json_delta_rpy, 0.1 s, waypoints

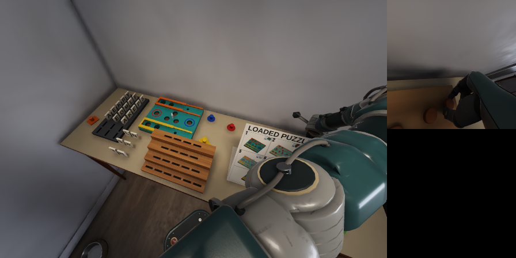R 73 -780 29, -17 1 -99, -13 -99 1, 8, tips 15 31 124, 15 64 125, 7 44 66, -10 41 58, -21 40 52. Base. Head -34 54. Camera 110 -49 691, 48 -32 -82, -57 -82 0

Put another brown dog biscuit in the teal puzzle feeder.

{"arm": {"position": {"x": 5.7, "y": 8.2, "z": 30.0}, "rotation": {"roll": 0.2, "pitch": -0.2, "yaw": 0.5}, "grip": 0.00, "thumb": {"thumb_x": 0.0, "thumb_y": 6.0, "thumb_z": -2.0}, "index": {"index_x": 1.0, "index_y": -7.1, "index_z": -2.1}, "middle": {"middle_x": 0.0, "middle_y": 1.0, "middle_z": -2.0}, "ring": {"ring_x": -0.1, "ring_y": 0.3, "ring_z": -0.6}, "little": {"little_x": 0.3, "little_y": 0.1, "little_z": -0.1}}, "base": {"forward": -0.3, "left": -0.1, "turn_left": 0.0}, "head": {"pan": 0.1, "tilt": 0.0}}
